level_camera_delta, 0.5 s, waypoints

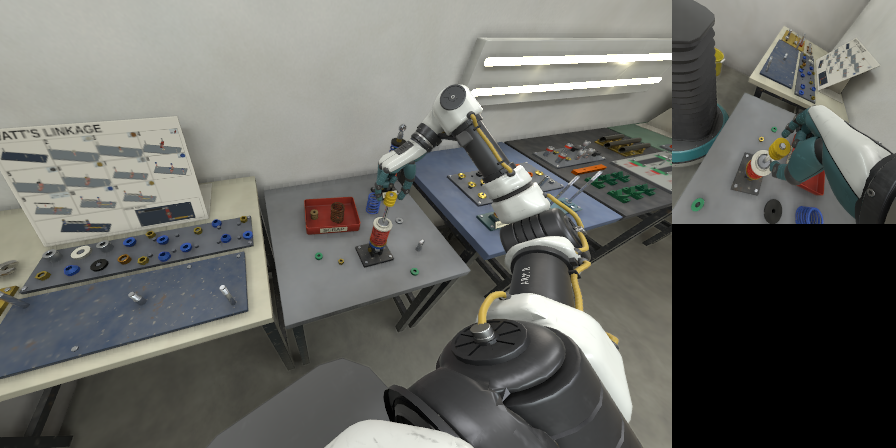R 159 375 449, -1 98 -19, -99 -4 -17, 27, tips 14 18 124, 15 76 125, 6 43 74, -10 40 65, -22 39 59. Base. Head -32 43. Camera 636, 3 74 68, 100 -4 0

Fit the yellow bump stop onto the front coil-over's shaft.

R501497500485526495499t500500500i500500500m500500500r500500501l500500500 E501500
